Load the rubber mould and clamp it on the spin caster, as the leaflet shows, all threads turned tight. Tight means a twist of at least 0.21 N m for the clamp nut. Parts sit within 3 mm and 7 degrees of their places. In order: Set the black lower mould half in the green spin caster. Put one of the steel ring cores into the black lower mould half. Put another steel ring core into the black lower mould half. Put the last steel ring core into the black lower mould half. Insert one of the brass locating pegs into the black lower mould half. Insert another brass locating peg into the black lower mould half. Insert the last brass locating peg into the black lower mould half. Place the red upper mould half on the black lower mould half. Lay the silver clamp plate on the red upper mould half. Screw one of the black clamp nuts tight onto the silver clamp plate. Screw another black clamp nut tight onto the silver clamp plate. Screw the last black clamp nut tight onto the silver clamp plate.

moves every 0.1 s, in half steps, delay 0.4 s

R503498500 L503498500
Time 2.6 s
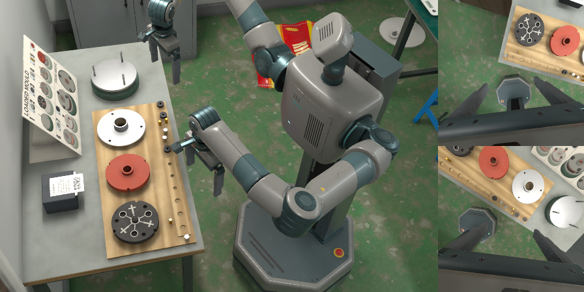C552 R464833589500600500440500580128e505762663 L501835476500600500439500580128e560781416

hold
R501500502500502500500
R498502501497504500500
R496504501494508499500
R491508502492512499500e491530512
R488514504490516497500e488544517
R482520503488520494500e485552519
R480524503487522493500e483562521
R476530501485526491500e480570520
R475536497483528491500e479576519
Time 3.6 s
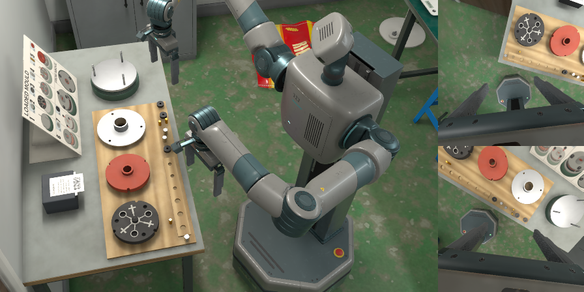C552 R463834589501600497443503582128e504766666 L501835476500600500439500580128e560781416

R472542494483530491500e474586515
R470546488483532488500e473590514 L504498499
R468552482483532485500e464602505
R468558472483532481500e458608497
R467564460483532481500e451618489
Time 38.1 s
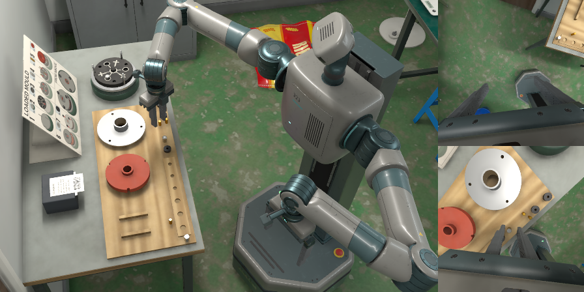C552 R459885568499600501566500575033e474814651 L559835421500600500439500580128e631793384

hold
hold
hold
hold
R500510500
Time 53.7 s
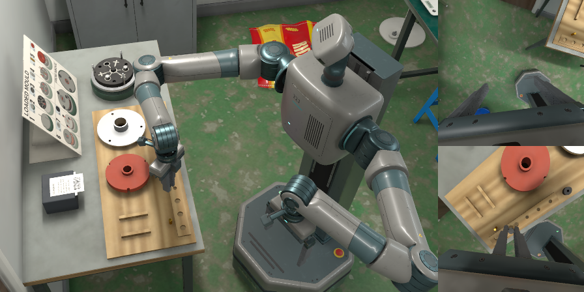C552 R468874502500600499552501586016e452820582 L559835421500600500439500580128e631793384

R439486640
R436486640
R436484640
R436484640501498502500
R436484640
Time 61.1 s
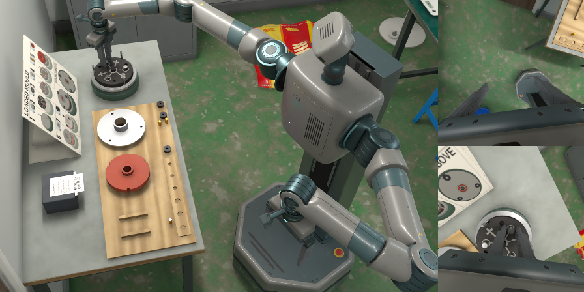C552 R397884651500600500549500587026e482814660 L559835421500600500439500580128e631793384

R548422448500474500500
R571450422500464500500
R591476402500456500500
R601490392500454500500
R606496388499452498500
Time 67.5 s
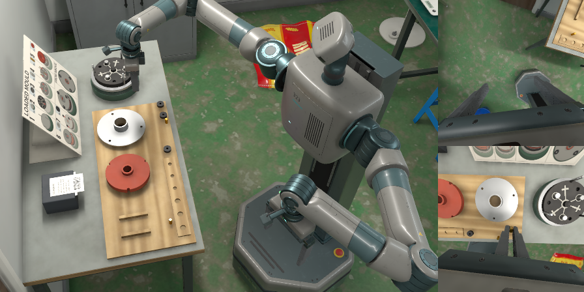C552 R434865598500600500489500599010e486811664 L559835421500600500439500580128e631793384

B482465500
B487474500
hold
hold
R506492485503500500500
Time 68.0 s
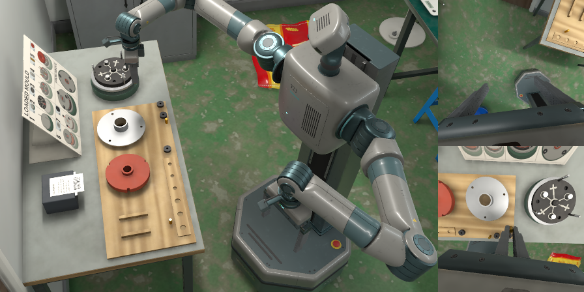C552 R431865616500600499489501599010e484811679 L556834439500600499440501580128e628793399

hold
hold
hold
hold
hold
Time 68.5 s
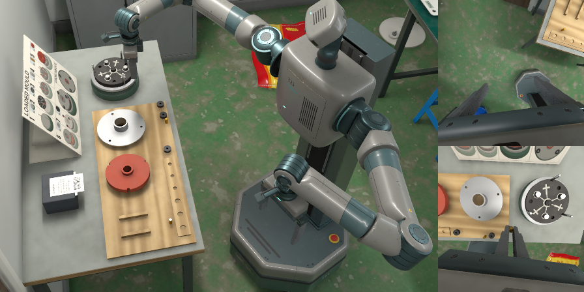C552 R431864614500600501489499599010e482811681 L556835438500600500439500579128e628793402

hold
hold
hold
hold
hold
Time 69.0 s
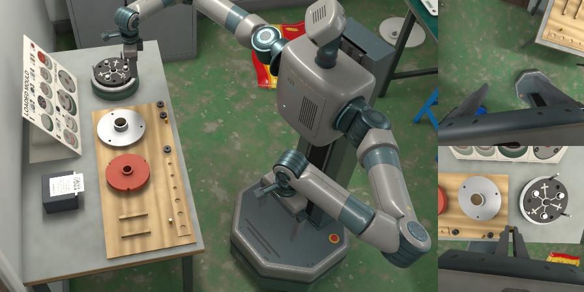C552 R431865615500600500489500599010e483811682 L555835439500600500439500580128e628793402

R485498509500510500500
R465498517500520500500
R445498527500530500500
R433498534501536502500
R425498537501540502500
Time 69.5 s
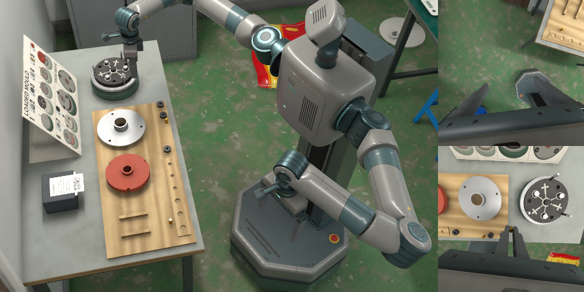C552 R430865616500600500490500600010e483811682 L556835439500600500439500580128e628793402

R424500539501542502500
R427512536501542502500
R434530533501542502500
R453552524501536502500
R474568515500530503500
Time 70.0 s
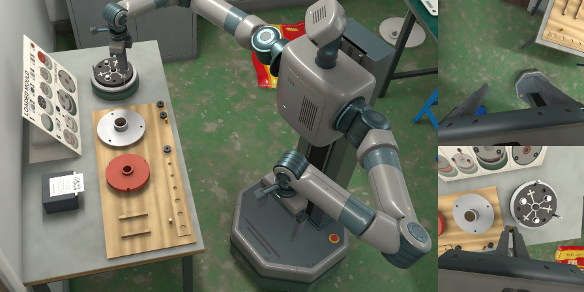C552 R416865623501600500517500599010e479813678 L556835439500600500439500580128e628793402

R489568509
R498558504500510503500
R501536502
R503518500
hold
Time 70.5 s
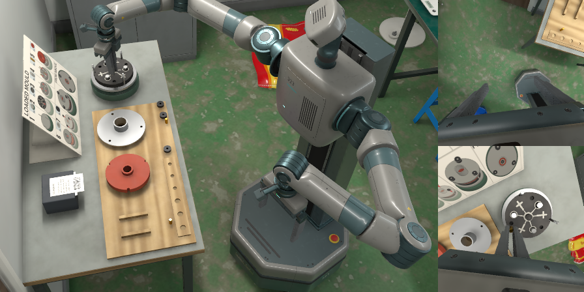C552 R408876627500600500538500593010e477816676 L555835439500600500439500580128e628793402

hold
hold
hold
hold
hold
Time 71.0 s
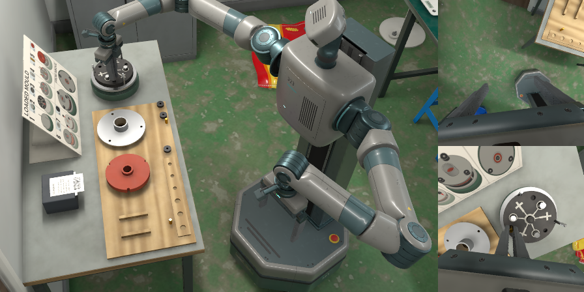C552 R408880627500600500539500592010e477816676 L556835439500600500439500580128e628793402

hold
R503500498
R503506498
R503512500
R503514500
R503514500
R503514500
R503516500
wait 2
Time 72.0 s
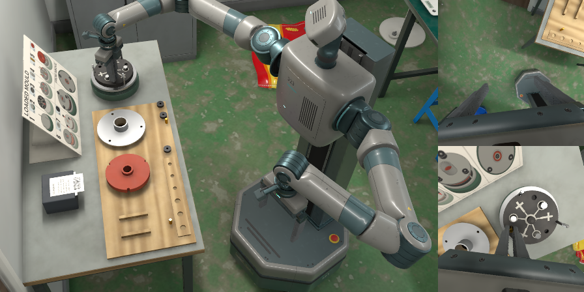C552 R408882627500600500539500592010e477817676 L556835439500600500439500580128e628793402

hold
R503498500
hold
hold
hold
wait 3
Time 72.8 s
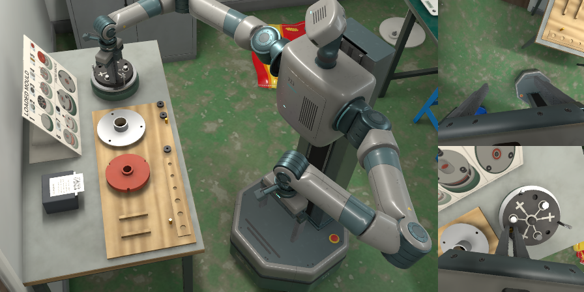C552 R408884627500600500539500592010e477817676 L556835439500600500439500580128e628793402

hold
R503498500500500500510
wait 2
R502484499
R502464499
R506436495500502500500
R514414492500504500500
R536414477500510500500
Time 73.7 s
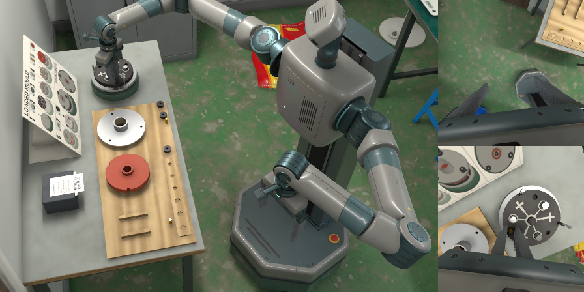C552 R408883627500600500539500592020e477817676 L556835439500600500439500580128e628793402

R561432461500518500507
R586458441502526499500
R602478429502530499500
R611490422502532499500
R616496421499532498500
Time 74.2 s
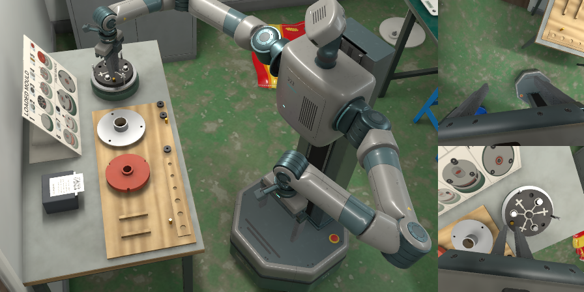C552 R412870624500600500543501590020e478815677 L556835439500600500439500580128e628793402

R619498418499534498500
R619500418499534498500
R619506418499534498500
R617516420499534498500
R611536424498534497500
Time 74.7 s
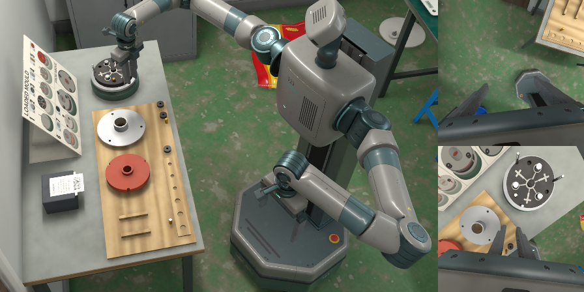C552 R432868609499600501561500579027e480814679 L556835439500600500439500580128e628793402

R600560430498534497500
R581584445498530497500
R559602459499526498500e484530479
R539600475499520498500
R523584487
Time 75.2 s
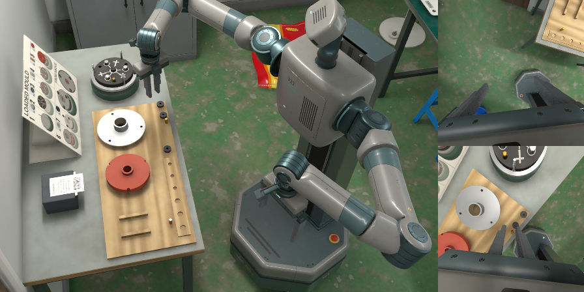C552 R456874593499600501579500561027e476817675 L556835439500600500439500580128e628793402

R512558496
hold
hold
hold
hold
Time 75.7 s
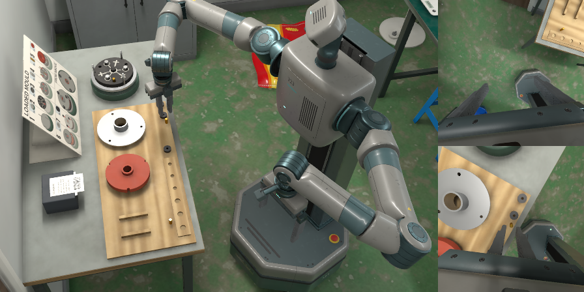C552 R462890588500600501585499552027e474822672 L556835439500600500439500580128e628793402

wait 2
R503512500
R503524500
R503538500
R503540500
R503532500
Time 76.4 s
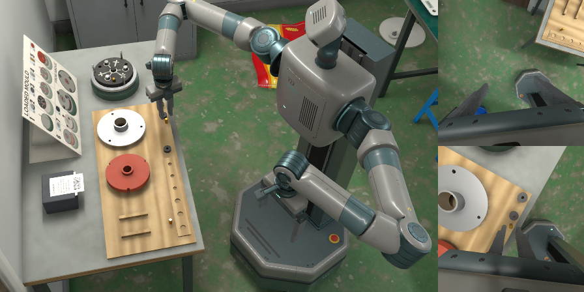C552 R462893588500600500585500552027e475822672 L556835439500600500439500580128e628793402

R500518500
R500508500
hold
hold
R503498500500500500473
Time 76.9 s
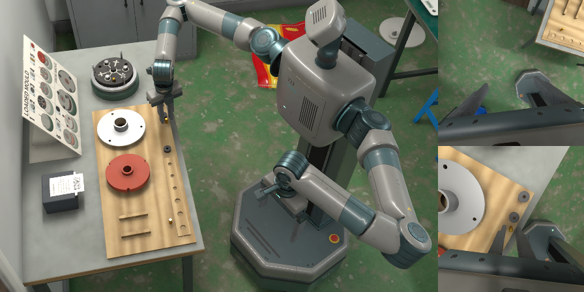C552 R462899588500600500585500552027e474824672 L556835439500600500439500580128e628793402

hold
R503498500
hold
hold
hold
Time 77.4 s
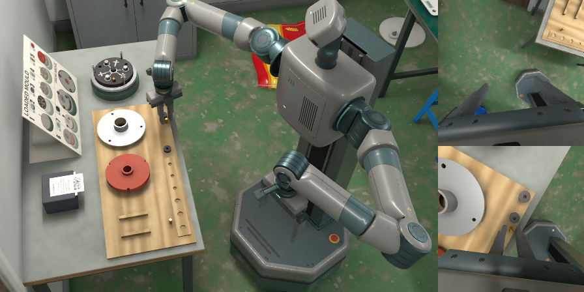C552 R462900588500600500585500552011e475824672 L556835439500600500439500580128e628793402

hold
hold
R501500502
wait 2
R501474502
R502446503
R500406503
R498378507500502500500
R489364519500504500500
R478366537
R460384563500504500500
R443408587500504500500
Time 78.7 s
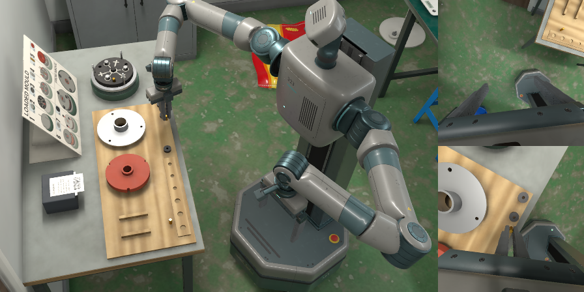C552 R462888589500600500586500552011e475821673 L556835439500600500439500580128e628793402

R428440606500506500500
R420464615
R416484620501504502500
R416492623501504502500
R414496624501506502500
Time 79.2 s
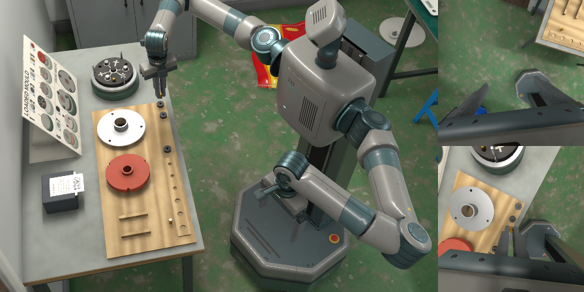C552 R455868599500600499587500550011e481812681 L556835439500600500439500580128e628793402

R414496624
R414498624502504503500
R414500624502504503500
R417504622502504503500
R423514613501506502500
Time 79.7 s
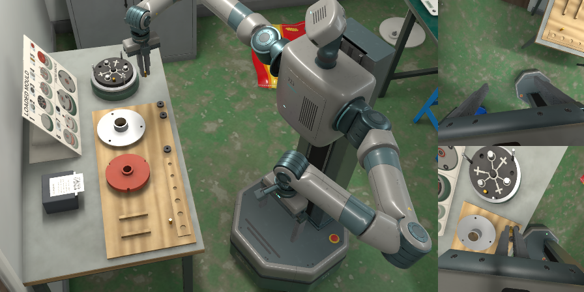C552 R436865625501600499589500546011e491806689 L556835439500600500439500580128e628793402

R442542588e493512498
R460570559
R479580532
R490574513
R498548504
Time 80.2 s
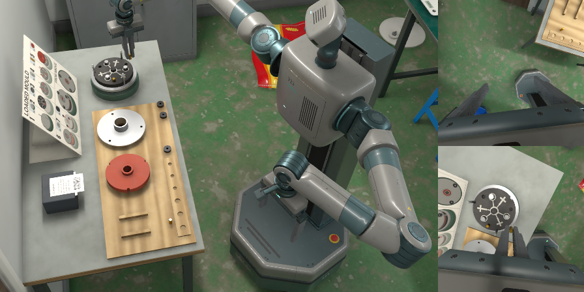C552 R421866646501600499590500544011e493805690 L556835439500600500439500580128e628793402

R503524500
hold
hold
hold
hold
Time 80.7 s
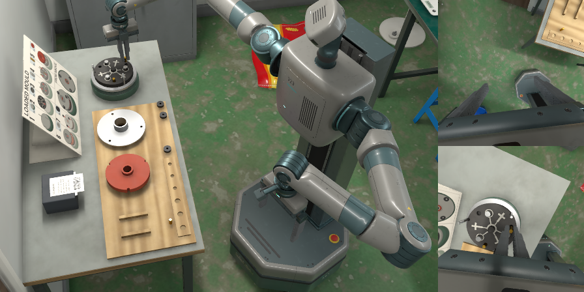C552 R416880652500600500590500543011e493806690 L556835439500600500439500580128e628793402

hold
R502496499
hold
R503496498
R503496498
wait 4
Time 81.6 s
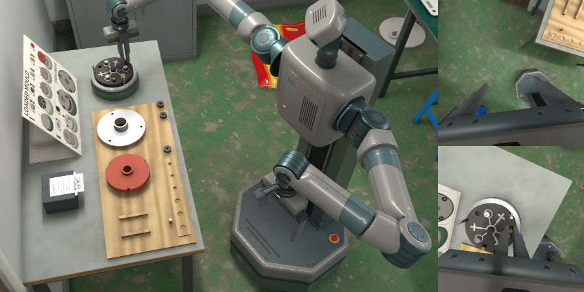C552 R416880652500600500590500543011e493806690 L556835439500600500439500580128e628793402

hold
R503498500
R503500500
R503506500
R503510500
R503514500
R502516499
R504514499
R503512498
R503508500
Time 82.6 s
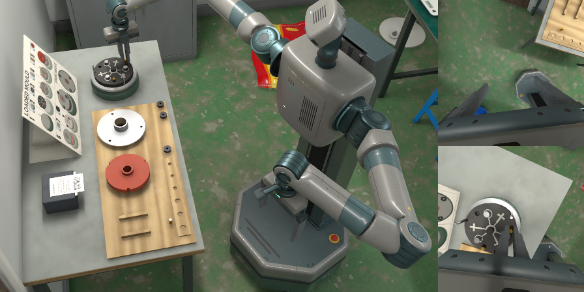C552 R416881652500600500590500543011e493806690 L556835439500600500439500580128e628793402

hold
R503502500
hold
hold
R503498500
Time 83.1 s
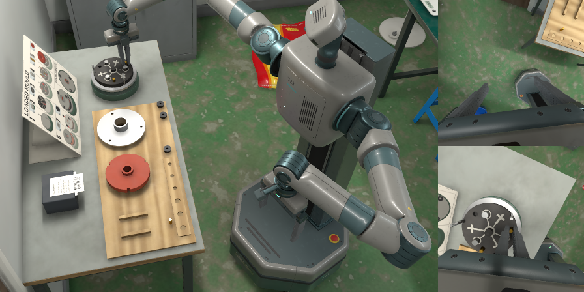C552 R416884652500600499590500543011e492806690 L556835439500600500439500580128e628793402

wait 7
R503498500500500500510
hold
hold
hold
R502492499
R502472499
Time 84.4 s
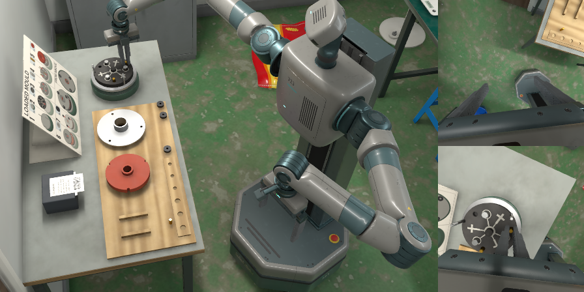C552 R416884652500600499590500543021e492806690 L556835439500600500439500580128e628793402

R503448498
R506422488501502502500
R512408473501504502500
R522422440500506500500
R533448409500508500507
R541474383500510500500
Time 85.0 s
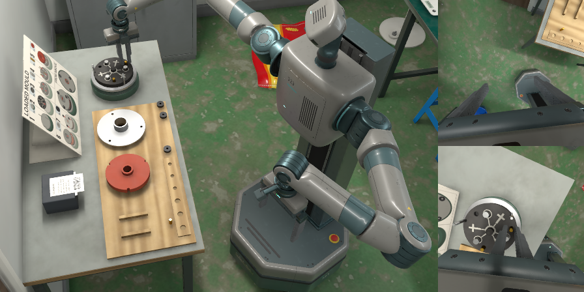C552 R416880652500600499590500543021e493806690 L555835439500600500439500580128e628793402

R544488367500510500500
R548494362500512500500
R548498359499512498500
R549500361499512498500
R549502361499512498500
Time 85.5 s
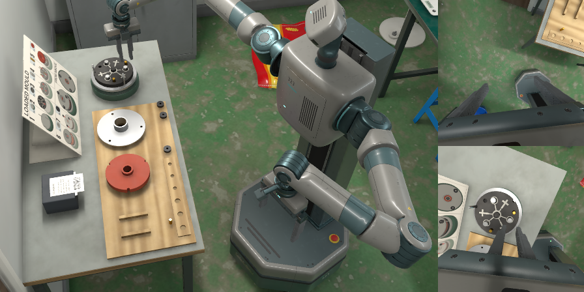C552 R421868637499600500592501539028e489808687 L556835439500600500439500580128e628793402

R549504361500512500500
R549504361500512500500e430540420
R548506359500512500500
R546506361499512498500
R548508362499512498500
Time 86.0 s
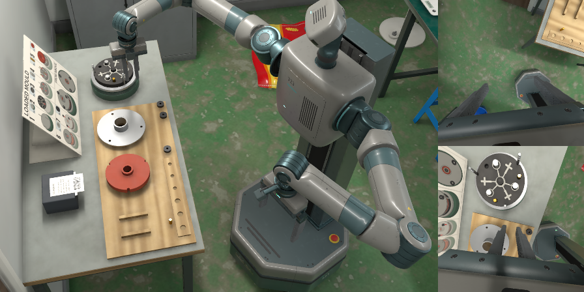C552 R430868609500600500595500531028e477815676 L556835439500600500439500580128e628793402

R548510362499510498500
R548512362500510500500
R549514361498512501500e445520383
R549514361498512501500e448496381
R548512362498512501500e453486377
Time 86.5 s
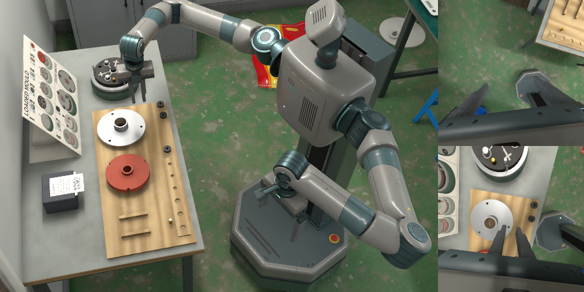C552 R440870579500600500598500522028e464823657 L556835439500600500439500580128e628793402

R548512362500512500500e458490373
R548512362500512500500e463486367
R548512362497512500500e471492368
R546512361497512500500e479502365
R546512363498510501500e487508359
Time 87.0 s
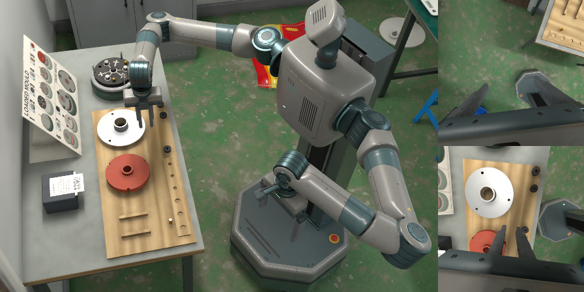C552 R448873554500600500599500515028e454824633 L556835439500600500439500580128e628793402

R548514362498510501500
R548514362498512501500
R548512362498512501500
R546512363498512501500
R546514363498512501500
